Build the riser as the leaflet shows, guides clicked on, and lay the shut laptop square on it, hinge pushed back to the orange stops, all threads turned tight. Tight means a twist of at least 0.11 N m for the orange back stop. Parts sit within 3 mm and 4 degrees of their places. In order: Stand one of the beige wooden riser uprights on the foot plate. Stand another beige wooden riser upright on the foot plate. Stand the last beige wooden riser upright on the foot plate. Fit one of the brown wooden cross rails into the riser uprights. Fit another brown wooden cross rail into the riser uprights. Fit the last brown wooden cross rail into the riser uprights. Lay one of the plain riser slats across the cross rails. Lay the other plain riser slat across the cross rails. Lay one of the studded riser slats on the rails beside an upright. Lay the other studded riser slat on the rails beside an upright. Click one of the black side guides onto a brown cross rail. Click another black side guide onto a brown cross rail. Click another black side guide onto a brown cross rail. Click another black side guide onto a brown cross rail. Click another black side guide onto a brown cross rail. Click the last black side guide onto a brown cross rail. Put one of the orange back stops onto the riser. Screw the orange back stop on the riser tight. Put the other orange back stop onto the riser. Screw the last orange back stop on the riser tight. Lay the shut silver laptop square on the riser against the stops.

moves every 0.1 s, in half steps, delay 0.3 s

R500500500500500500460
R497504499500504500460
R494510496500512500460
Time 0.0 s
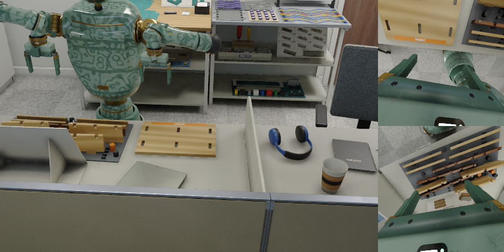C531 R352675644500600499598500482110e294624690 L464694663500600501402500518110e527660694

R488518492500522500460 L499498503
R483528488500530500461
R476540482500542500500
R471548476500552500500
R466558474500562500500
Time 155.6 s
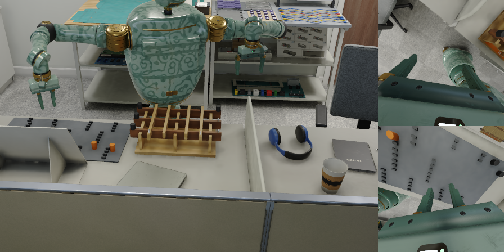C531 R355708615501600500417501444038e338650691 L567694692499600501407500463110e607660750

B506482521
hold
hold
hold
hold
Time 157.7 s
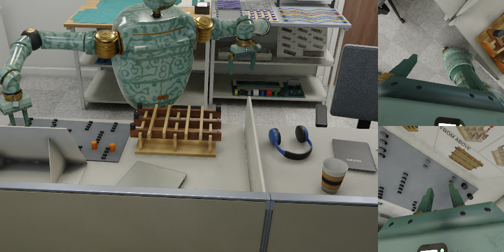C531 R327719604501600500423501436038e332650675 L562694694499600501411500455110e593660756

R407532518e501520482
R409532518e502526475
R414530518
R431524512
R451516507
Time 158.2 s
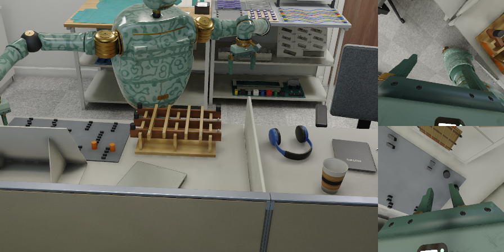C531 R302728609501600500423501436038e332654672 L562694694499600501411500455110e593660756

R475508503
hold
hold
hold
R511522495
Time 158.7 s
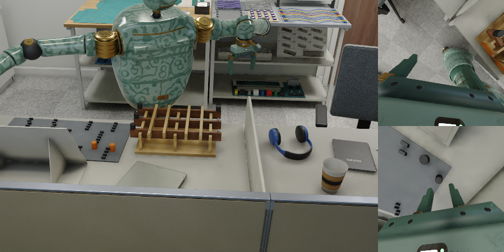C531 R289733611501600500423501436038e333657665 L562694694499600501411500455110e593660756

R518544492
R516552492
R508544498
R503526501500498500500
hold
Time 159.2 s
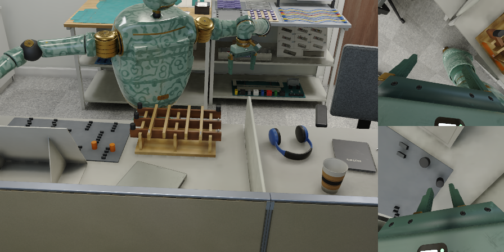C531 R291739610500600500423500436038e333660664 L562694694499600501411500455110e593660756

hold
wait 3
R498500501
hold
hold
R500498500
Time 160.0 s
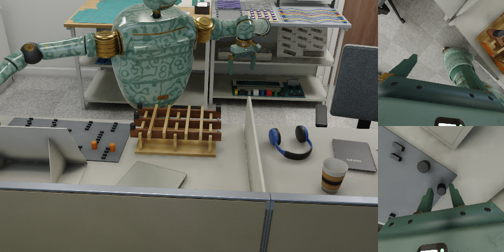C531 R292743610500600500423500436038e334661662 L562694694499600501411500455110e593660756

hold
hold
R500500500500500500462
hold
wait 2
R500484500
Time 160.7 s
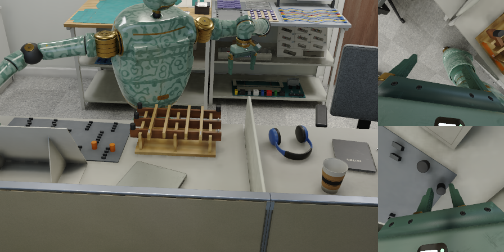C531 R291743610500600500423500436023e334661662 L562694694499600501411500455110e593660756

R498456501
R498426501e494478529
R501400502
R511388499
R528390498
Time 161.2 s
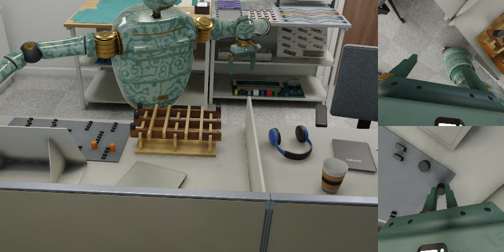C531 R291737610500600500423500436020e333658665 L562694694499600501411500455110e593660756

R556408496
R586436496e499470547
R607464497e499486545
R617486497
R619498496
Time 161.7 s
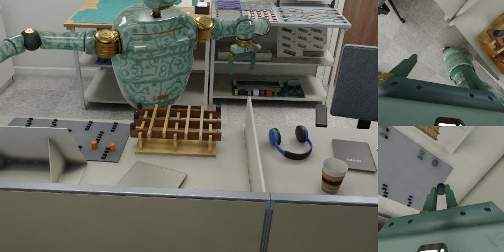C531 R300711610500600500423500436020e332646676 L562694694499600501411500454110e593660756

R621500495
R619500496e499508503
R619500496e498514492
R621500495e499512483
R621500495e500512471
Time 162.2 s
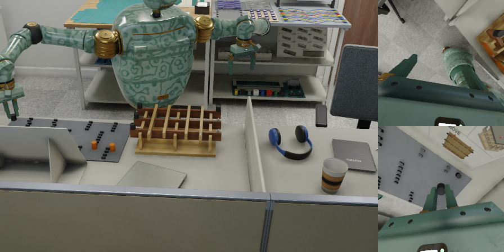C531 R333708608499600500423499436020e332646681 L562694694499600501411500455110e593660756

R622500497499498498500e501516460
R619498496
R619498496
R619500496
R620500498
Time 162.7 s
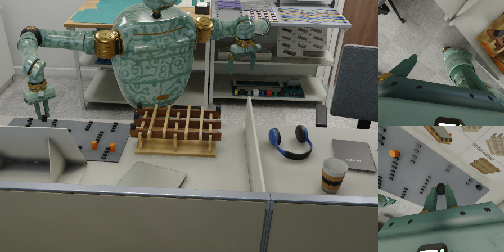C531 R362708607499600499424499435020e332649672 L562694694499600501411500455110e593660756

R618500498
R619498500
R618498503
R617500506
R617500506
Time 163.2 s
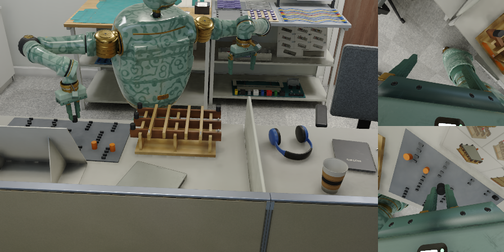C531 R393708606500600500424500435020e338654650 L562694694499600501411500455110e593660756

R616498508500498500500e577524403
R617498510
R616498513
R615498515
R614498518
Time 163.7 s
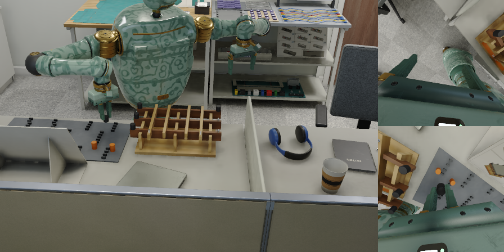C531 R428707608500600500424500435020e357661624 L562694694499600501411500455110e593660756

R617498519
R617498519499498498500
R615500520
R613500521
R615498520498500496500
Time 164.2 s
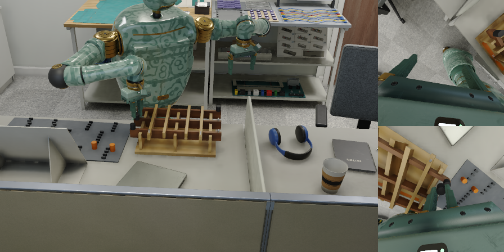C531 R456707613500600500424500435020e388664607 L562694694499600501411500455110e593660756

R617498519
R617498519
R616498517
R614498518
R614500518e608498534
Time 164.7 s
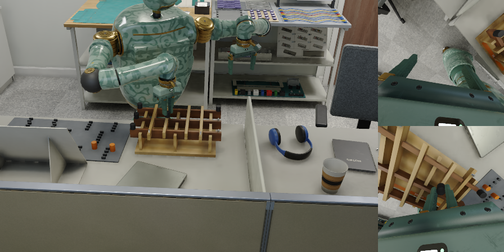C531 R487707619500600500425500434020e420664605 L562694694499600501411500455110e593660756

R617500519e609498545
R617500519498498496500e606494553
R616498517e604488562
R594508514e585496560
R561526507
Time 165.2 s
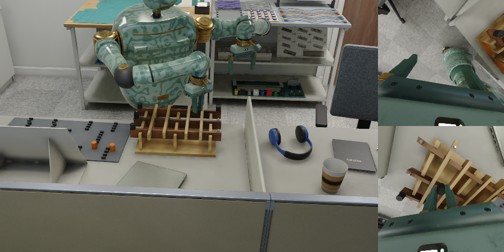C531 R518707624500600500425500434020e450662615 L562694694499600501411500454110e593660756

R528532503
R510518498
hold
hold
R497500499
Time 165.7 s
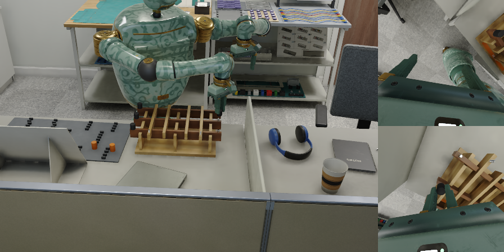C531 R536711628501600500425500434020e463663625 L562694694499600501411500455110e593660756

R495502503
R489504509
R490508511503498501500
R494514505
R498516501
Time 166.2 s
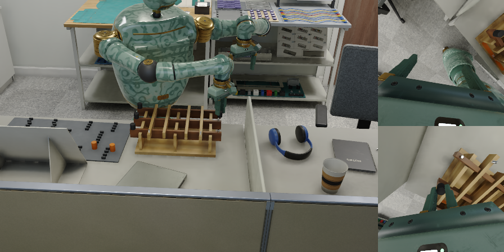C531 R535712628501600500425501433020e462664624 L562694694499600501411500455110e593660756

R498512501
R499508503
R499508503
R498514501
R498518501
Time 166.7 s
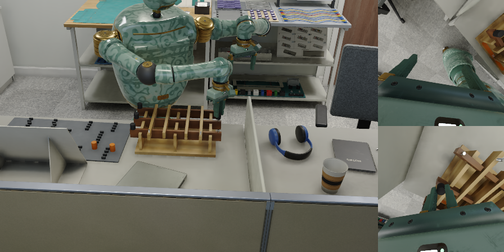C531 R534715629501600501426501433020e461666624 L562694694499600501411500455110e593660756

R498524501
R500516500
R498508501
hold
hold
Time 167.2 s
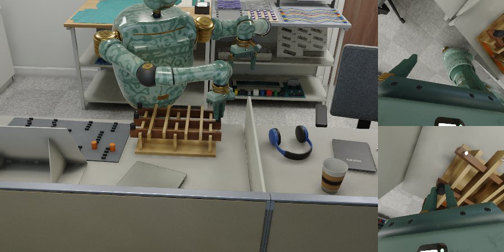C531 R534718629501600501426501433020e461667624 L562694694499600501411500455110e593660756

R498512501
R498514501
R500518500
R500518500
hold
hold
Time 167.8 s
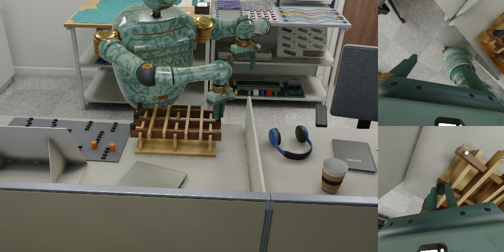C531 R534718629501600501426501433020e461667625 L562694694499600501411500455110e593660756

R497510499
R497502499
R497496499
R498490501
R498488501
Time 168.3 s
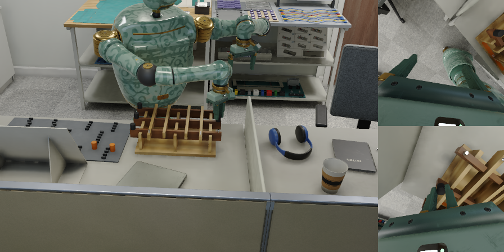C531 R534718629501600501426501433020e461667625 L562694694499600501411500455110e593660756

hold
hold
hold
R500504500
R500510500
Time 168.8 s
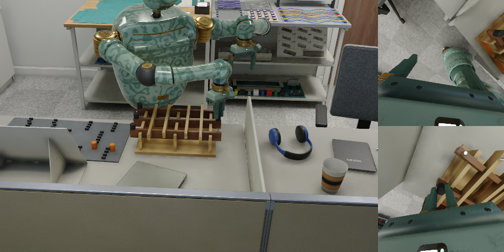C531 R534717629501600501426502433020e461667624 L562694694499600501411500455110e593660756

hold
R498502501
R498502501499500498500
hold
hold
R498502501500500500518
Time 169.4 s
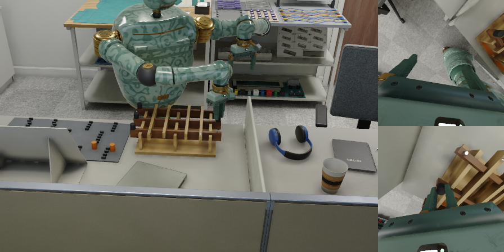C531 R534718629501600501426501433020e461667625 L562694694499600501411500455110e593660756

hold
hold
hold
R500494500
R498472501
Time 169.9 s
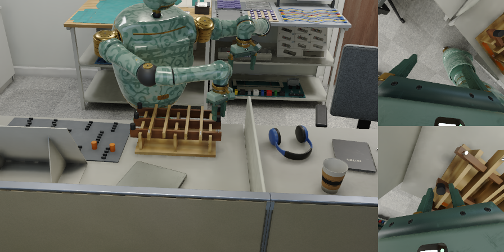C531 R534718629501600500426501433038e461667624 L562694694499600501411500455110e593660756

R488452499
R455458492500496500500
R417474487500492500500e426500444
R395490482500490500500
R390500480503490501500
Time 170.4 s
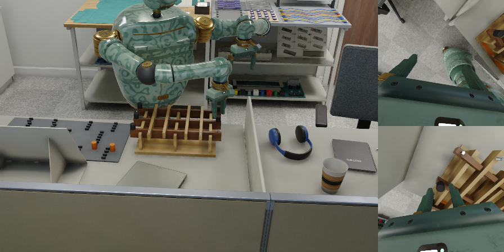C531 R532712629501600500426501433038e457663621 L562694694499600501411500455110e593660756

R388502481503490501500
R388502481501490502500
R388504481502490504500
R389504483502490504500e395506482
R389504483501488502500e391506488
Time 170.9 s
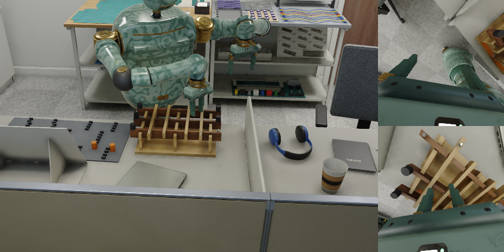C531 R505710624502600500432502426038e430665607 L562694694499600501411499455110e593660756

R388502481501488502500e388502496
R388504481501490502500
R390504480501490502500
R389504483501490502500
R389502483501490502500
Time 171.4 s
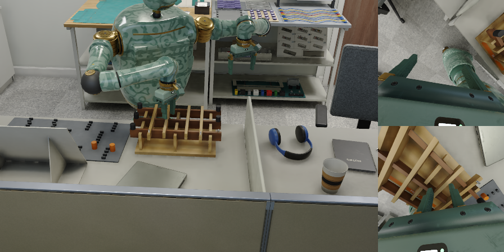C531 R476711618502600500440501420038e401666605 L562694694499600501411499455110e593660756

R391502482501490502500
R389502483501490502500
R389502483501490502500
R390502485501490502500
R389504487501490502500
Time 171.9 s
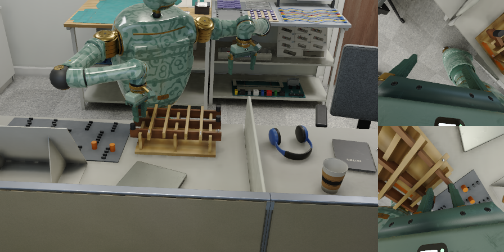C531 R447712613501600500448501415038e370663615 L562694694499600501411499455110e593660756

R389502489501490502500
R389502489501490502500
R391502488500490500500
R390502491500490500500
R390502491501490502500
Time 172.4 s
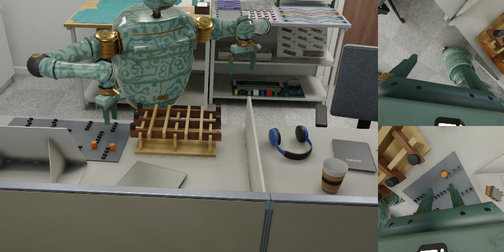C531 R417713609501600500456501410038e346658636 L562694694499600501411499455110e593660756

R389502494501490502500
R389502494500490500500e470484582
R390502496498490501500e480488571
R390502496498490501500e485484564
R390502496501490502500e489484553
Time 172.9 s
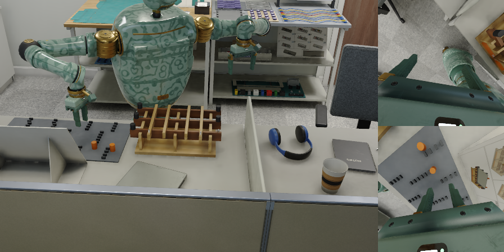C531 R388714606501600501465501406038e335653659 L562694694499600501411500455110e593660756

R390502496501490502500e493490543
R389502494500490500500
R390502496498490501500
R390502496499488503500
R390502496501488502500e501496506
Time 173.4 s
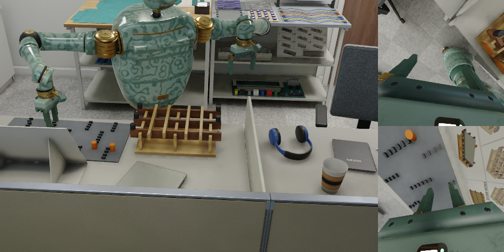C531 R358714605501600501474501403038e332649673 L562694694499600501411500455110e593660756

R389502494500490500500
R389504494498490501500
R392508495499490503500
R396518495499490503500e501514473
R413546494501492502500
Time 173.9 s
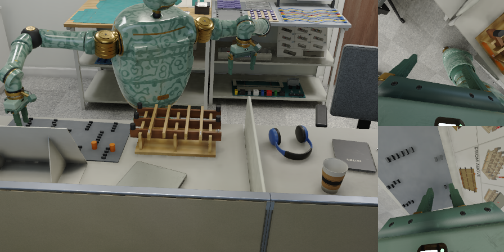C531 R328715603501600500484501401038e332647675 L562694694499600501411500455110e593660756

R434570495501494502500
R463570497
R488556497
R499532498498500501500
hold
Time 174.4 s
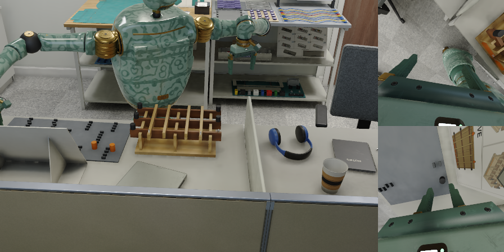C531 R305726602500600501491501400038e333653666 L562694694499600501411500455110e593660756

hold
hold
hold
hold
R502500499
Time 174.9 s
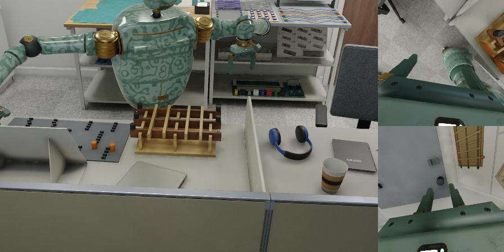C531 R305732602500600500491500400038e333654665 L562694694499600501411500455110e593660756

hold
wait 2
R502524504
R504548505
R503554501
R500546500
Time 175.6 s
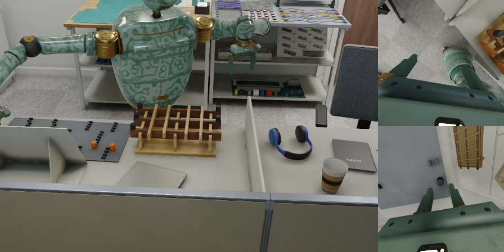C531 R305734602500600500491500400038e333654665 L562694694499600501411500455110e593660756

R499526503
R499508503
hold
hold
R500498500500498500462
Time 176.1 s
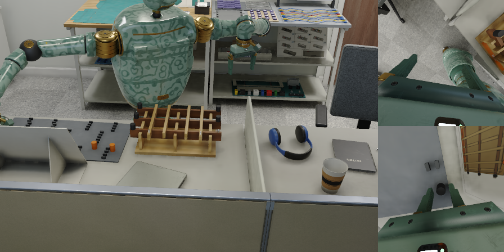C531 R305744602500600500491500400038e334657661 L562694694499600501411500455110e593660756

hold
R500500500500500500500
hold
R500496500
R500474500e497498517
R500448500
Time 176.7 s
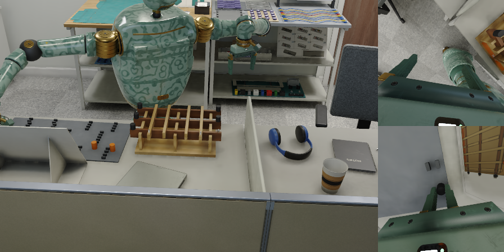C531 R305744602500600500492500400020e334657661 L562694694499600501411500455110e593660756

R500418500
R503400501
R513394500500498500500e496468530
R529398500500496500500e497470528
R555416501502492499500e499470527
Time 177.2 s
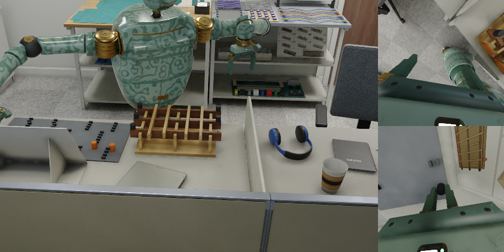C531 R306728602500600500491500400020e333652667 L562694694499600501411500455110e593660756

R582442502502488499500e500474524
R600470502502484499500e500482520
R609490503501482497500e500494513
R611498502501484497500e499502507
R614500503501484497500e499504498
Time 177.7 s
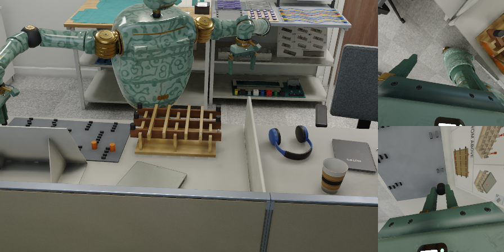C531 R322709603499600500500500400020e332645674 L562694694499600501411500455110e593660756

R614500503501482497500e500506487
R614500503501482497500
R613500501501484497500
R614500503499482498500
R614502503499482498500e507516453
